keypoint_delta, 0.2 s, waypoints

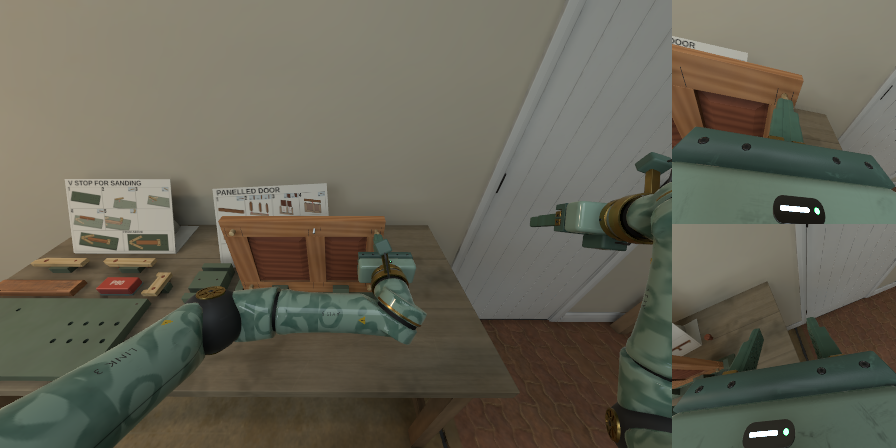R 442 264 362, 16 62 77, 98 0 -21, 62. L 103 354 420, 1 7 100, 100 0 -1, 0. Base. Head 0 36. Camera 645, 0 59 81, 100 0 0

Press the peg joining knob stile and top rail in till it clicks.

R500500500 L500496510505506499496506499
